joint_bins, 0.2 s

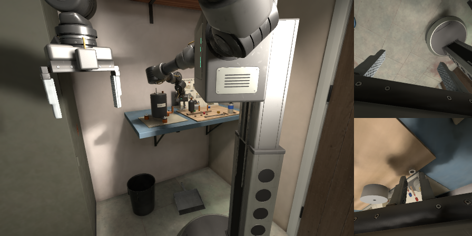R joints 70 28 108 100 58 -31 -111, 185 -759 41, -6 -45 -89, 99 -13 0, 25. L joints 135 44 -126 133 -67 22 -53, 401 300 283, 0 0 -100, -73 -69 0, 110. Torso joints 796. Base. Camera 206 650 356, 2 -96 -28, -100 -1 -3

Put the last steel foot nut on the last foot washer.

129 126 131 123 120 139 151 58 128 128 128 128 128 128 128 255 128 128 128 128
